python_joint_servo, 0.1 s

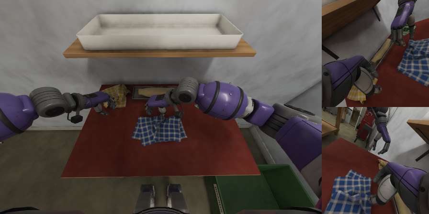R joints 63 36 -73 113 59 -54 0, 377 27 118, 2 7 -100, 33 94 7, 40, tips 15 19 124, 21 75 125, 4 74 125, -12 75 122. L joints 60 82 -74 125 53 -32 25, 390 247 138, 9 -5 -99, -85 52 -10, 25, tips 15 -27 124, 21 -66 125, 4 -67 125, -13 -67 122. Torso joints 523. Base. Head 0 54. Camera 96 0 569, 58 0 -81, 0 -100 0
right.servo_j([1.100, 0.627, -1.276, 1.970, 1.034, -0.940, 0.000])
right.gripper.move(0.040)
right.move_thumb(0.015, 0.019, 0.124)
right.move_index(0.021, 0.075, 0.125)
right.move_middle(0.004, 0.074, 0.125)
right.move_ring(-0.012, 0.075, 0.122)
left.servo_j([1.047, 1.427, -1.291, 2.174, 0.924, -0.559, 0.438])
left.gripper.move(0.025)
left.move_thumb(0.015, -0.027, 0.124)
left.move_index(0.021, -0.066, 0.125)
left.move_middle(0.004, -0.067, 0.125)
left.move_ring(-0.013, -0.067, 0.122)
torso.move(0.523)
base.move(0.000, 0.000, 0.000)
head.move(-0.001, 0.949)

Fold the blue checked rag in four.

right.servo_j([1.093, 0.617, -1.275, 1.978, 0.984, -0.954, 0.047])
right.gripper.move(0.039)
right.move_index(0.021, 0.074, 0.125)
right.move_middle(0.004, 0.073, 0.125)
right.move_ring(-0.012, 0.074, 0.122)
left.servo_j([1.051, 1.440, -1.293, 2.169, 0.958, -0.545, 0.398])
left.gripper.move(0.024)
left.move_ring(-0.012, -0.067, 0.122)
head.move(-0.002, 0.947)
